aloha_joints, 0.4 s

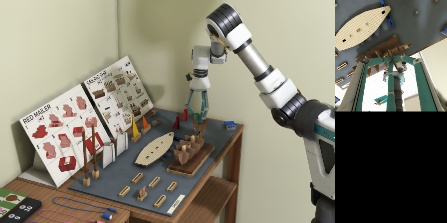R joints 154 23 83 121 45 50 -103, 96 -664 164, 0 1 -100, -89 46 0, 1, tips 0 -5 199, 8 6 199, -5 2 199. Torso joints 307. Base. Camera 1321 962 1118, -50 -76 -41, -84 54 1
[2.685, 0.408, 1.455, 2.105, 0.789, 0.872, -1.796, 0.00, 0.000, -0.005, 0.199, 0.008, 0.006, 0.199, -0.005, 0.002, 0.199, 0.307, 0.000, 0.000, 0.000]

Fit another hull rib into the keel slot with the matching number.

[2.660, 0.393, 1.477, 2.104, 0.772, 0.855, -1.803, 0.07, 0.000, 0.008, 0.194, -0.011, -0.007, 0.190, 0.014, -0.007, 0.190, 0.307, 0.000, 0.000, 0.000]
